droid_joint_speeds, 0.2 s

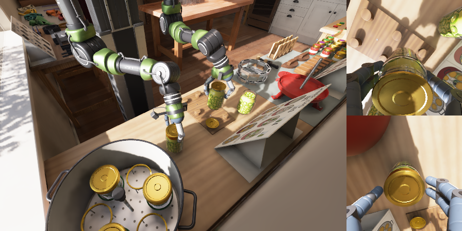R joints -24 -3 99 -26 -66 -137, 476 -92 131, -2 -1 -100, -97 26 1, 78, tips 0 -48 145, 12 47 146, -12 47 146. L joints -12 -11 111 -25 -68 -140, 448 189 158, 0 0 -100, 90 43 0, 70, tips 0 43 145, 12 -44 147, -12 -45 147. Torso joints 792. Base. Camera 787 -332 641, -54 41 -73, 62 79 -2

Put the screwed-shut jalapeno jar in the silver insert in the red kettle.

[0.23, -0.09, 0.09, 1.00, 0.42, -1.65, 0.38, 0.000, 0.000, 0.000, 0.000, 0.000, 0.000, 0.000, 0.000, 0.000, 0.00, 0.00, 0.00, 0.00, 0.00, 0.00, 0.56, 0.000, 0.000, 0.000, 0.000, 0.000, 0.000, 0.000, 0.000, 0.000, 0.000, 0.000, 0.000, 0.00]
